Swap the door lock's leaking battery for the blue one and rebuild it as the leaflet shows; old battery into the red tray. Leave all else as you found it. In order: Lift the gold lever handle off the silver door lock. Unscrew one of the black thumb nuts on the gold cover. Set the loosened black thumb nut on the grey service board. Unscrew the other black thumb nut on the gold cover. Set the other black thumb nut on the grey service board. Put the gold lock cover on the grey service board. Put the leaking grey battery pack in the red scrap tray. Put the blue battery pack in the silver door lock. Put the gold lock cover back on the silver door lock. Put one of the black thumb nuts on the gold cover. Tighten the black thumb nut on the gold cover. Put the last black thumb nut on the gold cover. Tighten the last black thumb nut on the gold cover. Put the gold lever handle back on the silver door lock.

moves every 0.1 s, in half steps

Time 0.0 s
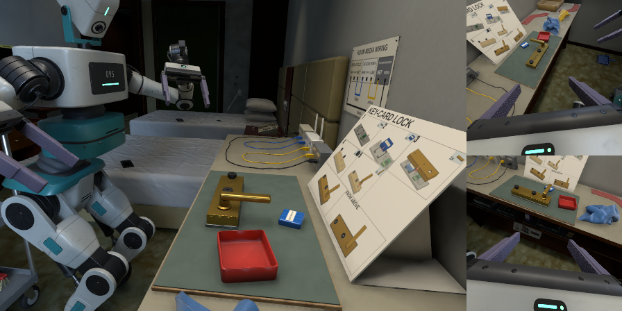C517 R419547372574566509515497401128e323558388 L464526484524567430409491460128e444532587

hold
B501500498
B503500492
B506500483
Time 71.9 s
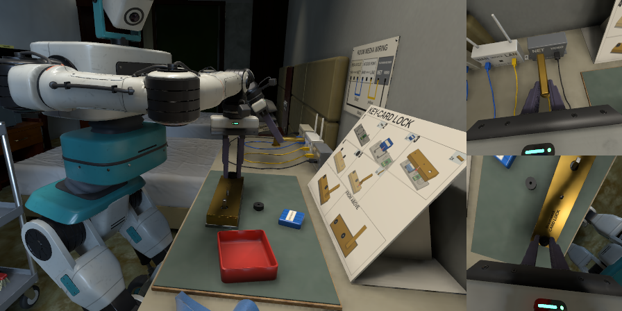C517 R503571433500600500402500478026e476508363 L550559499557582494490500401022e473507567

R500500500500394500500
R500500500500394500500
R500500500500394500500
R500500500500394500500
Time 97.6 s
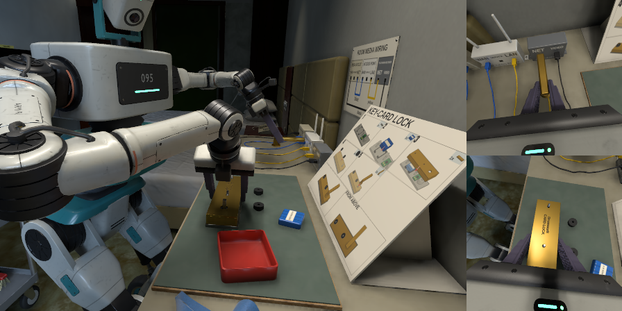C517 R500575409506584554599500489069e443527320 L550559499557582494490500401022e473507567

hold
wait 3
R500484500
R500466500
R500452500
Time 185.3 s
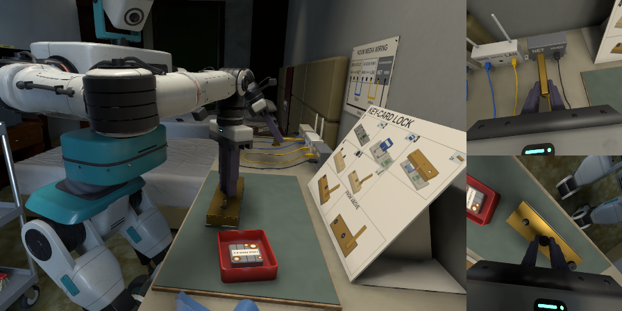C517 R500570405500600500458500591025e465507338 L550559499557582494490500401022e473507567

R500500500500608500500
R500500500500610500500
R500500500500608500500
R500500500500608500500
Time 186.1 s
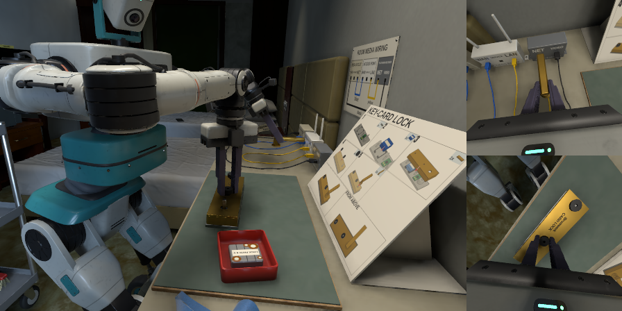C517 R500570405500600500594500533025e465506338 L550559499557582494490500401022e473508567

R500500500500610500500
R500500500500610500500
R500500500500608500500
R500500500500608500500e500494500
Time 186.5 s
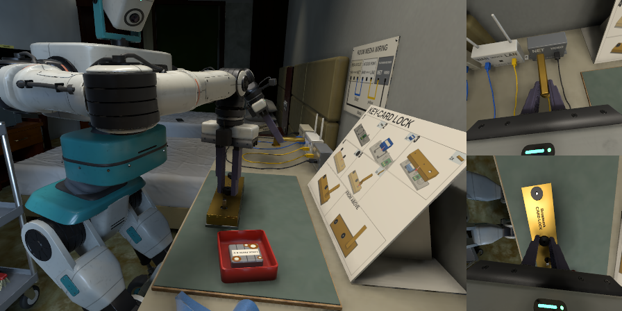C517 R500570405500600500588500452025e465506338 L550559499557582494490500401022e473508567

R500500500500610500500
R500500500500610500500
R500500500500608500500
R500500500500608500500
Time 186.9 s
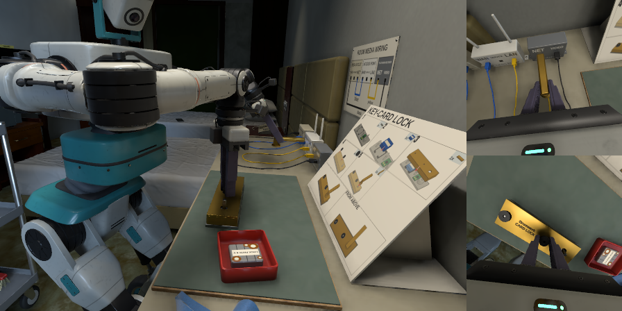C517 R500570405500600500524500403025e465505338 L550559499557582494490500401022e473507567

R500500500500610500500
R500500500500610500500
R500500500500610500500
R500500500500608500500e499490499
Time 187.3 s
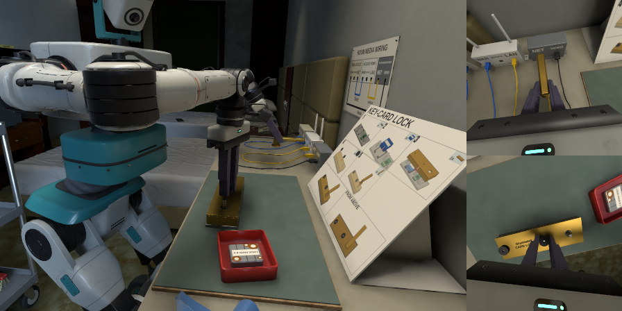C517 R500570405500600500443500418025e465505338 L550559499557582494490500401022e473507567

R500500500500608500500
R500500500500610500500
R500500500500610500500
R500500500500600500510
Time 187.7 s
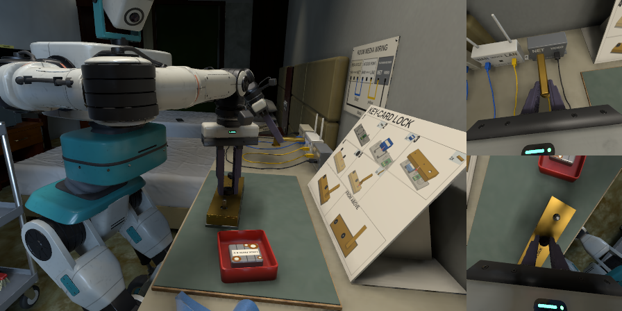C517 R500570405500600500401500487025e465504338 L550559499557582494490500401022e473507567

R500500500500562500507
R500500500500522500500
hold
R500500500500492500500
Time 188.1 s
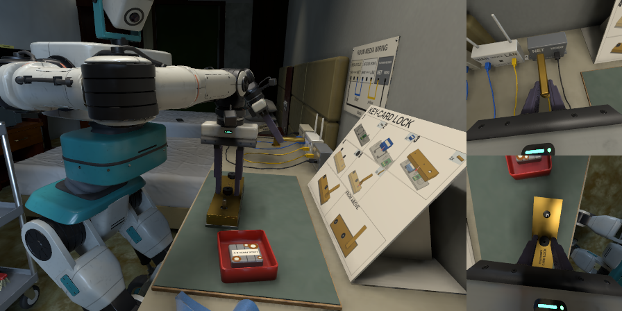C517 R500570405500600500401500515034e465504338 L550559499557582494490500401022e473507567

R500500500500452500500
R500500500500412500500
R500500500500394500500
R500500500500392500500
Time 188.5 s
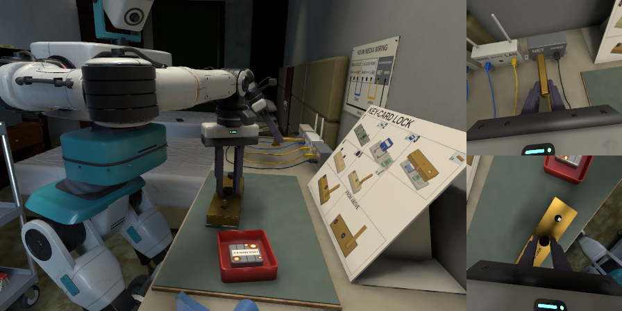C517 R500570405500600500408500460032e465504338 L550559499557582494490500401022e473507567

R500500500500392500500
R500500500500390500500
R500500500500390500500
R499500499501392499500
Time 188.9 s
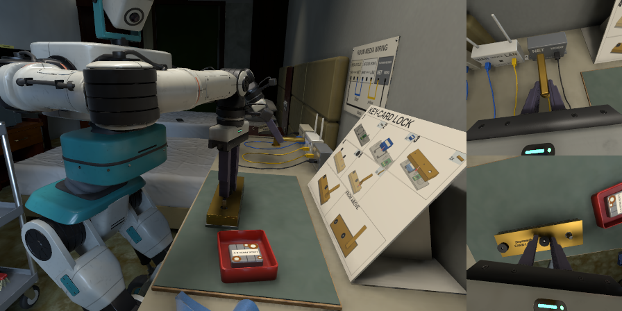C517 R500570405499600500468500405032e465505339 L550559499557582494490500401022e473507567

R499500499501392499500
R500500500500390500500
R500500500500390500500
R500500500500392500500
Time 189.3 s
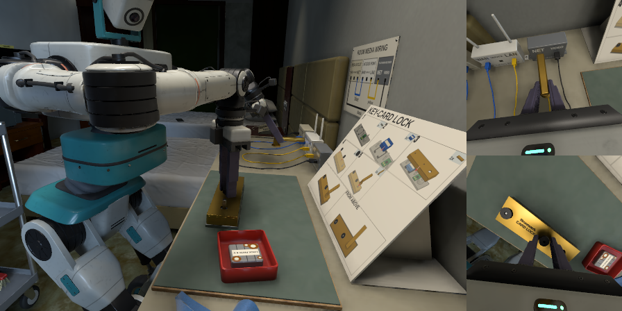C517 R500570405500600500549500413032e465506338 L550559499557582494490500401022e473507567

R500500500500392500500
R501500501500392500500
R500500500500392500500
R500500500500390500500
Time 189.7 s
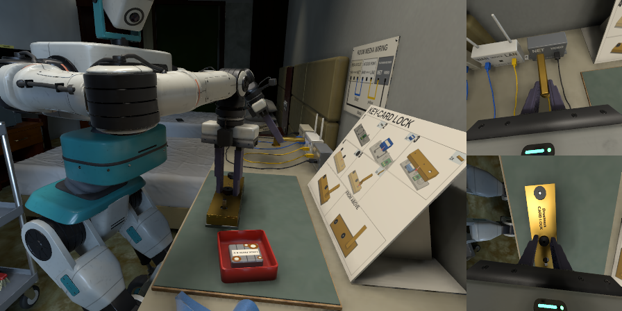C517 R500570405500600500597500478032e465506338 L550559499557582494490500401022e473507567

R500500500500390500500
R500500500500392500500
R500500500500392500500
R500500500500390500500e499494499
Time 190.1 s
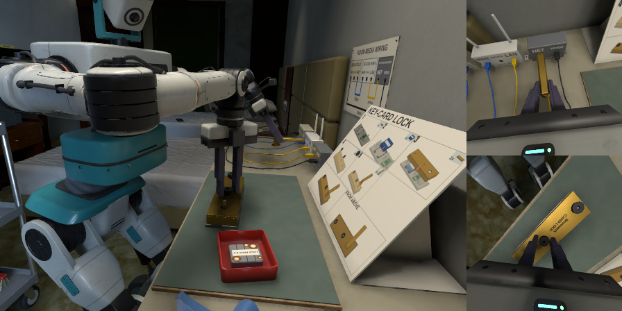C517 R500570405500600500582500558032e465507338 L550559499557582494490500401022e473507567

R500500500500390500500
R500500500500392500500
R500500500500392500500
R500500500500392500487
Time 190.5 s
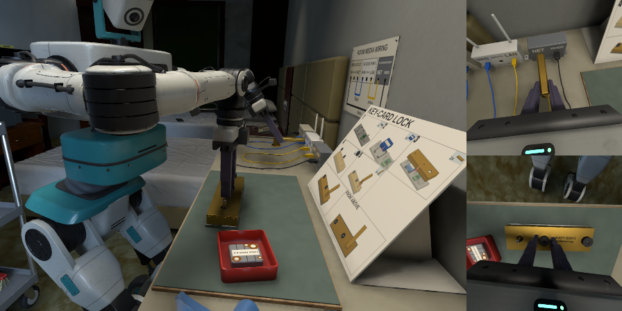C517 R500570405500600500512500599032e465506338 L550559499557582494490500401022e473507567

R500500500500392500500
R500500500500398500500
R500500500500436500500
hold
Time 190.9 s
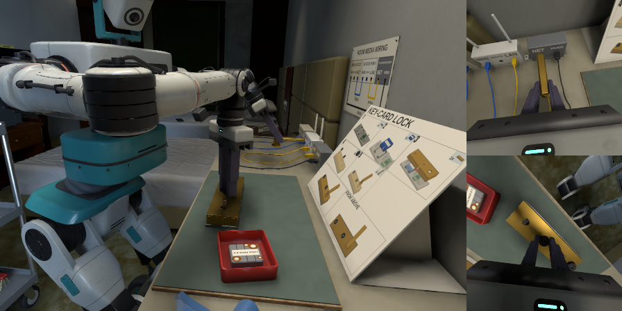C517 R500570405500600500446500584025e465507338 L550559499557582494490500401022e473507567

hold
R500500500500500500490
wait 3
R499500499500544500500
R499500499500586500500
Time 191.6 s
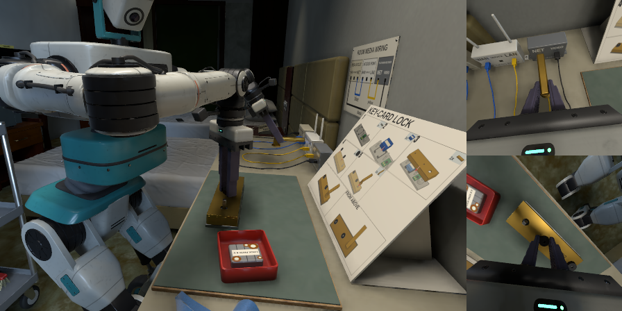C517 R500570405500600501457500590025e465507338 L550559499557582494490500401022e473507567

R500500500499600501500
R500500500499600501500
R500500500500602500500
R500500500500602500500
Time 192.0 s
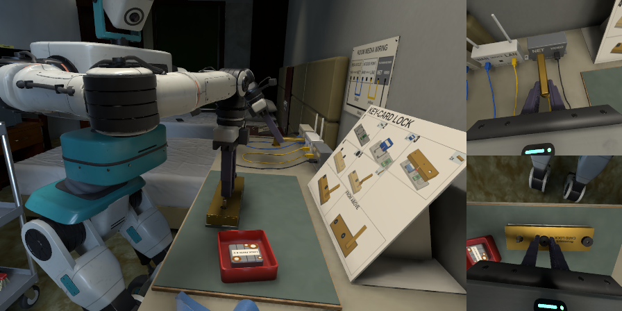C517 R500571405500600500532500595025e465507338 L550559499557582494490500401022e473507567

R500500500500600500500
R500500500500600500500e499494501
R500500500500602500500
R500500500500602500500
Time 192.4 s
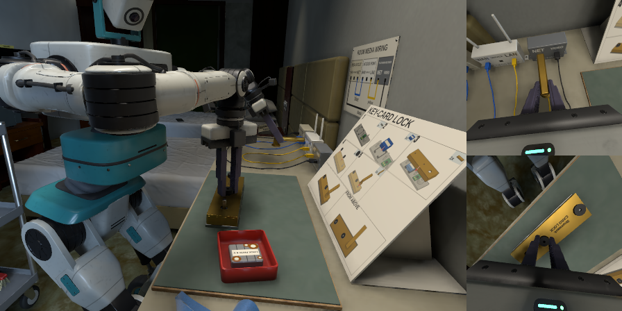C517 R500571405500600500589500545025e465506338 L550559499557582494490500401022e473507567

R500500500500602500500
R500500500500602500500
R500500500500600500500
R500500500500600500500
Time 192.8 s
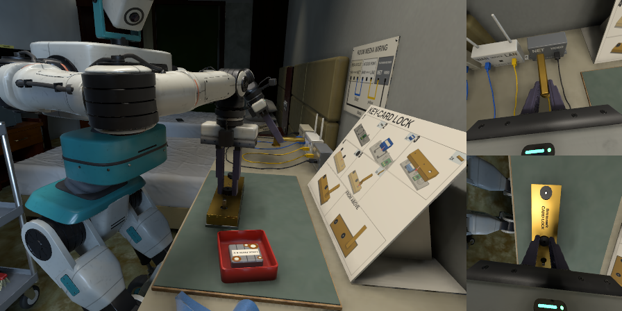C517 R500571405500600500595500469025e465506338 L550559499557582494490500401022e473507567

R500500500500602500500
R500500500500602500500e500494500
R500500500500600500500
R500500500500600500500
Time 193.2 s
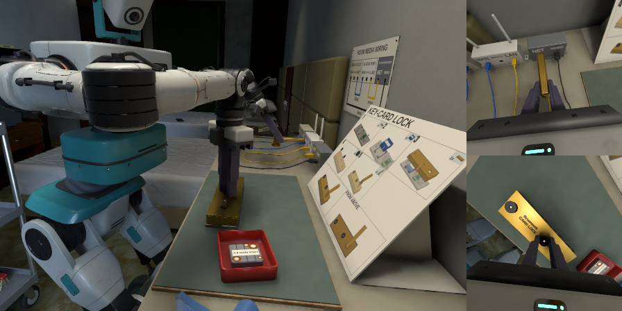C517 R500571405500600500547500411025e465506338 L550559499557582494490500401022e473507567

R500500500500602500500
R500500500500602500500
R500500500500602500500
R500500500500602500500e499492499
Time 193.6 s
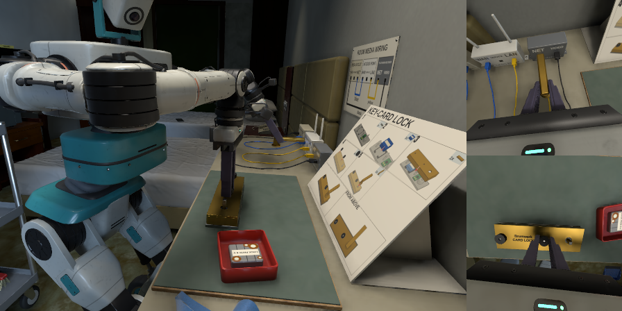C517 R500571405500600500471500404025e465506338 L550559499557582494490500401022e473507567

R500500500500600500500
R500500500500600500500
R500500500500602500500
R500500500500602500500
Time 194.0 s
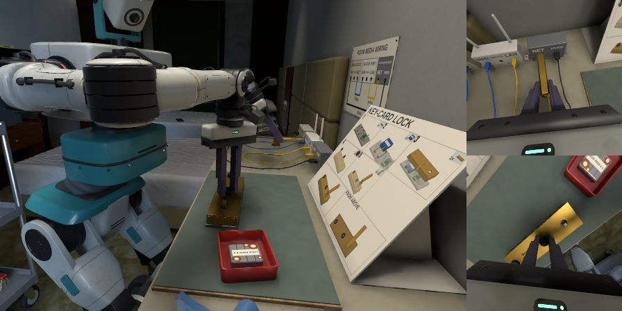C517 R500571405500600500412500452025e465504338 L550559499557582494490500401022e473507567

R500500500500602500500
R500500500500594500510
R500500500501558499508
hold
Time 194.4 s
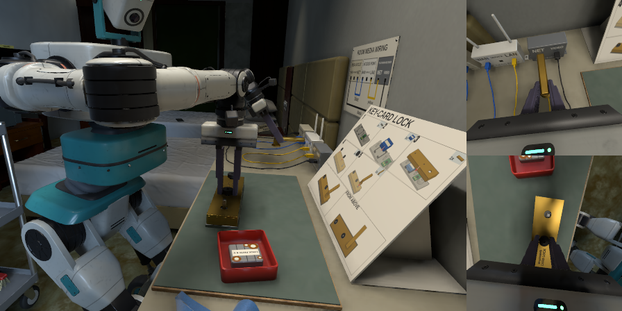C517 R500571405500600500401500514035e465504338 L550559499557582494490500401022e473507567

R500500500500502500500
R500500500500492500500
R500500500500454500500
R500500500500412500500
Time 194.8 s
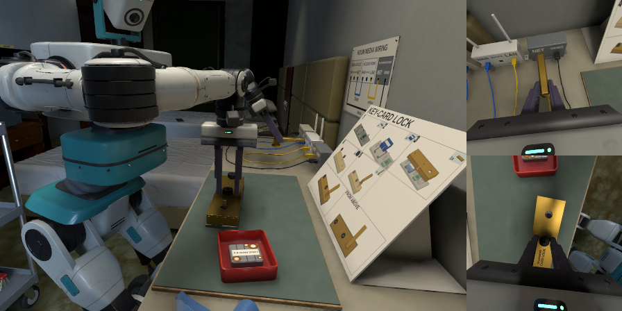C517 R500571405500600500400500500033e465504338 L550559499557582494490500401022e473507567

R500500500500394500500
R500500500500392500500
R499500499500390500500
R500500500500390500500
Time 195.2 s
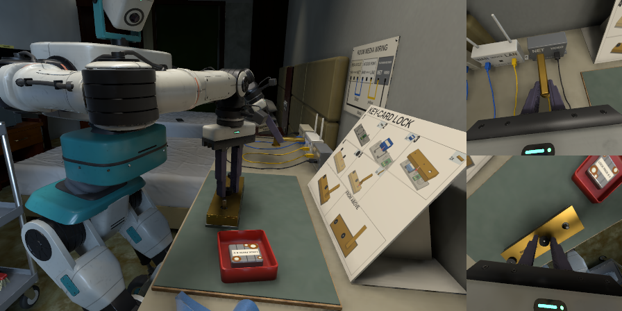C517 R500571405500600500432500427033e465505338 L550559499557582494490500401022e473507567

R500500500500392500500
R500500500500392500500
R500500500500390500500
R500500500500390500500
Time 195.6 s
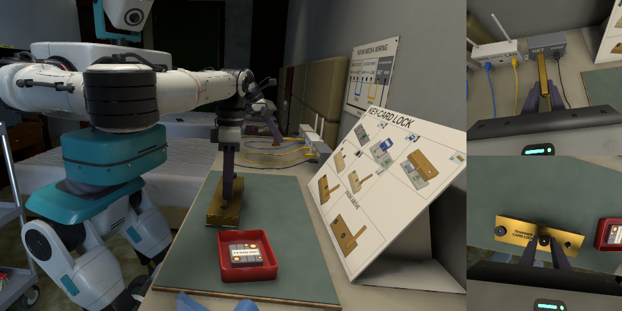C517 R500571405500600500509500400033e465506338 L550559499557582494490500401022e473507567

R500500500501392499500
R500500500501392499500e499496499
R500500500500392500500
R500500500500390500500
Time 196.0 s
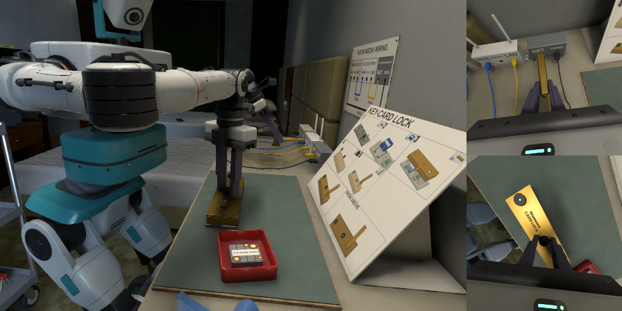C517 R500571405500600500580500440033e465506338 L550559499557582494490500401022e473507567

R500500500500390500500
R500500500500392500500
R500500500500392500500
R500500500500392500500
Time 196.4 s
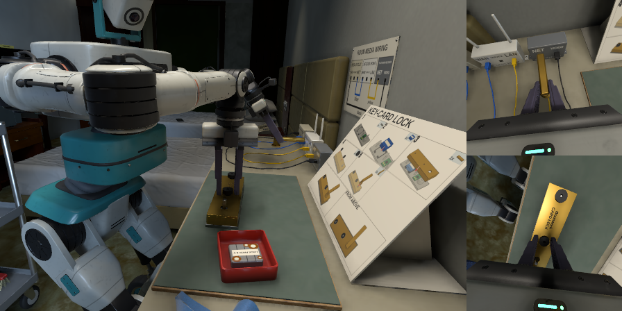C517 R500571405500600500598500519033e465506338 L550559499557582494490500401022e473507567

R500500500500390500500
R500500500500390500500
R500500500500392500500
R500500500500392500500
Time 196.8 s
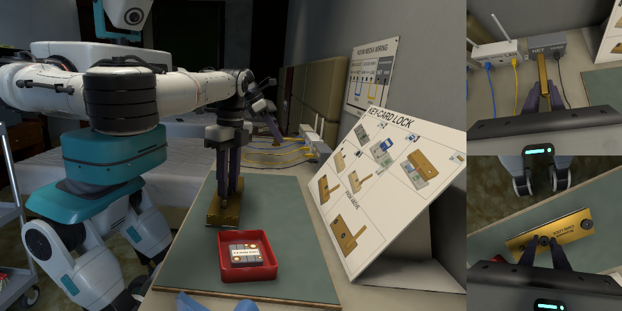C517 R500571405500600500552500586033e465507338 L550559499557582494490500401022e473507567

R500500500500392500500
R500500500500392500487
R500500500500390500500
R500500500500398500500
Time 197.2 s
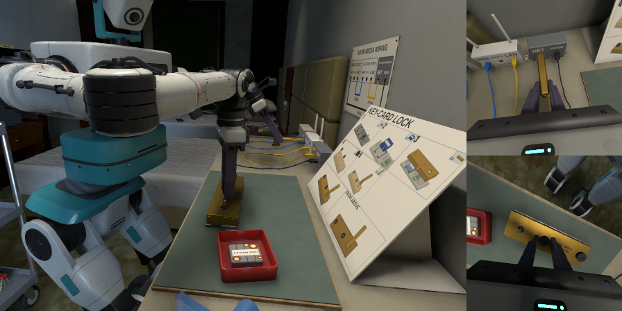C517 R500571405500600500471500596033e465507338 L550559499557582494490500401022e473507567

R500500500500438500500
R499500499499478499500
hold
R499500499500502500490
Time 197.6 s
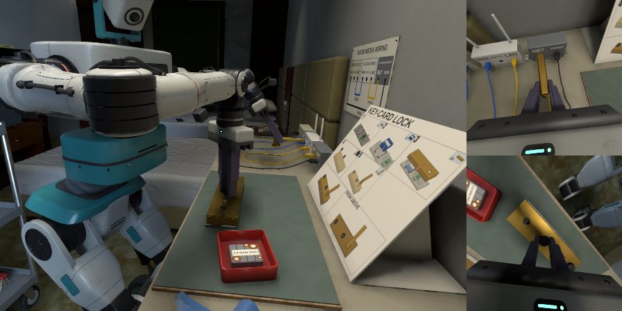C517 R500571405500600500445500584024e465507338 L550559499557582494490500401022e473507567

hold
hold
hold
R499500499500546500500
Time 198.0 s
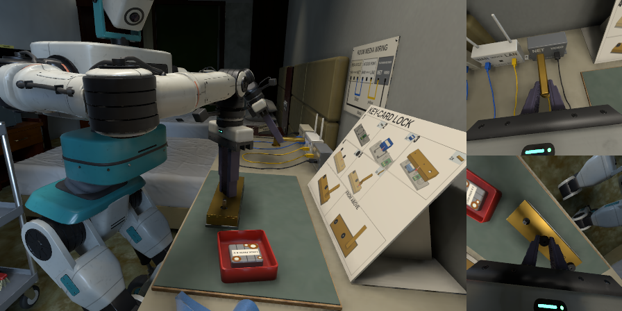C517 R500571405500600500450500586024e465507338 L550559499557582494490500401022e473507567

R499500499500592500500
R499500499501608501500e501496499
R500500500501610501500
R500500500500610500500
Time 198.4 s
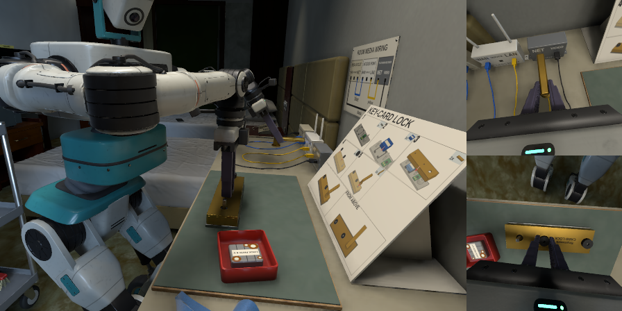C517 R500571405500600500528500596024e465507338 L550559499557582494490500401022e473507567

R500500500500610500500
R500500500500610500500
R500500500500610500500
R500500500500608500500
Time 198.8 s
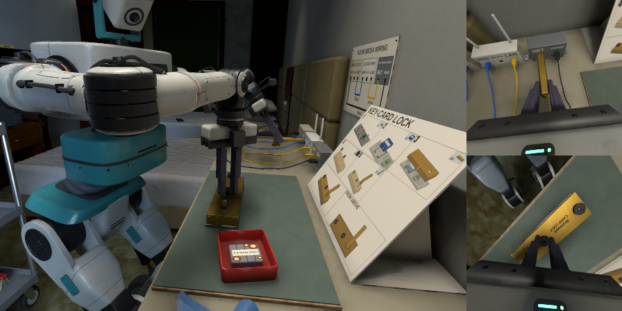C517 R500571405500600500590500543024e465507338 L550559499557582494490500401022e473507567

R500500500500608500500
R500500500500610500500e499492499
R500500500501610499500
R500500500501608499500
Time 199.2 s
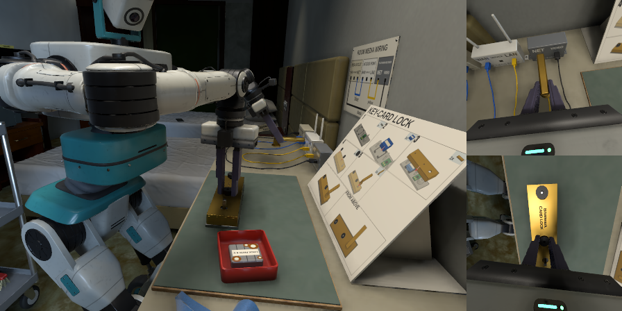C517 R500571405500600500592500461024e465506338 L550559499557582494490500401022e473507567

R500500500500608500500
R500500500500608500500
R500500500500610500500
R500500500500610500500
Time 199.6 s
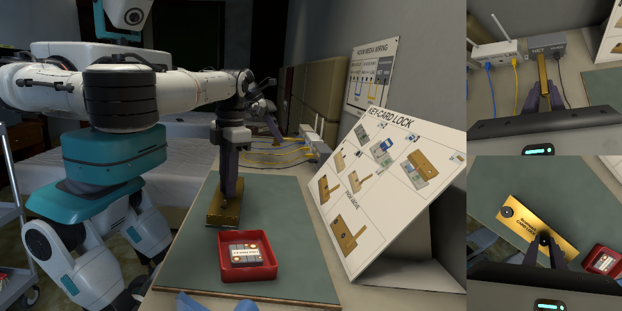C517 R500571405500600500533500406024e465506338 L550559499557582494490500401022e473507567

R500500500500608500500
R500500500499608499500
R500500500500608500500
R500500500500608500500e499492499
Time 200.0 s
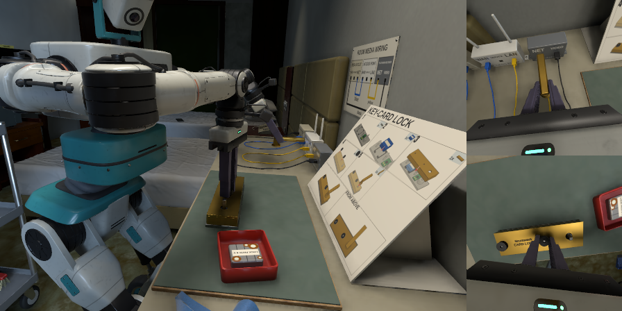C517 R500571405500600500453500412024e465506338 L550559499557582494490500401022e473507567

R500500500500610500500
R500500500500610500500
R500500500500608500500
R500500500500608500500
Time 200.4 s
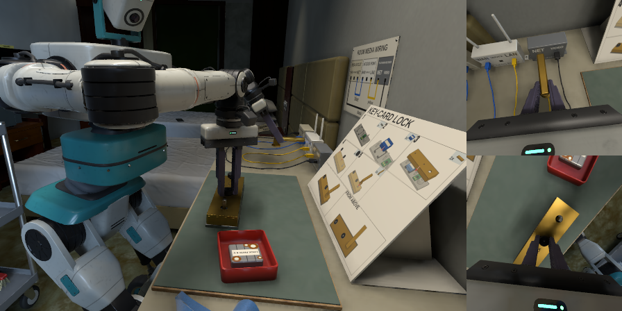C517 R500571405500600500403500476024e465505338 L550559499557582494490500401022e473508567

R500500500500602500510
R500500500500564500509
hold
hold
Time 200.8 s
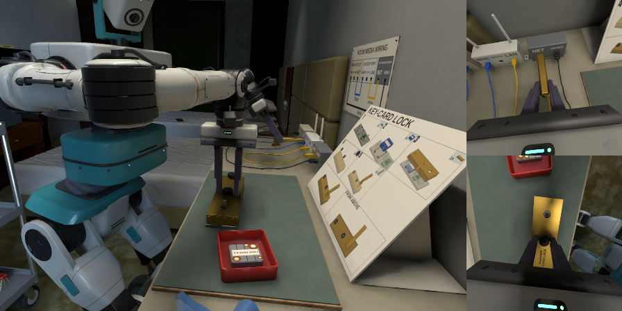C517 R500571405500600500401500515034e465505338 L550559499557582494490500401022e473508567

hold
hold
R500500500500492500500
R500500500500454500500
R500500500500412500500
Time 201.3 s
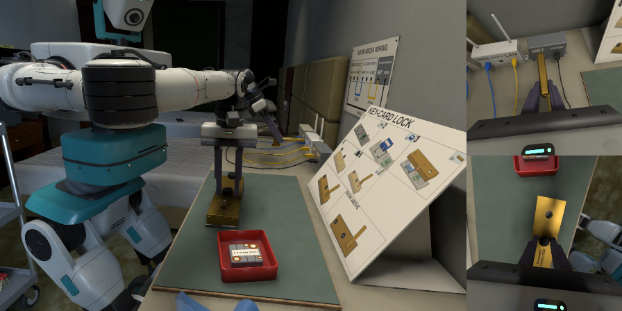C517 R500571405500600500400500499033e465505338 L550559499557582494490500401022e473508567

R500500500500394500500
R499500499500392500500
R499500499500392500500
R500500500500392500500
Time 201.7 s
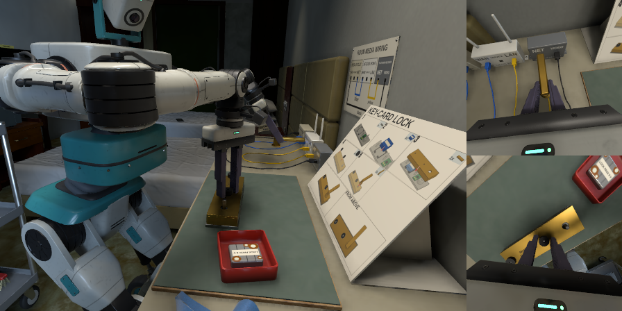C517 R500571405500600500433500426033e465506338 L550559499557582494490500401022e473508567

R500500500500390500500
R500500500499390499500
R500500500499392499500
R500500500500392500500
